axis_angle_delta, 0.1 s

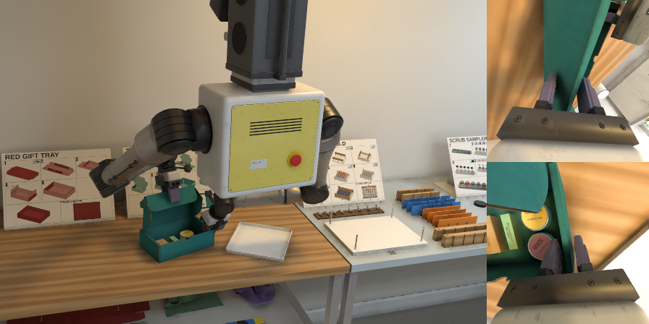R 424 -42 59, 49 11 -87, 20 -98 0, 24. L 487 88 182, -26 -5 -96, -94 -19 27, 37. Base. Camera -1192 662 985, 83 -43 -34, -44 -90 5

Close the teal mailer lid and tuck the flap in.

right position: 0.1 -0.1 2.5; rotation: -0.77 -0.64 -0.01 0.5
left position: -0.7 -0.1 -0.5; rotation: 0.25 -0.97 0.00 4.1; gripper: 3.4
base: 0.0 0.0 0.0
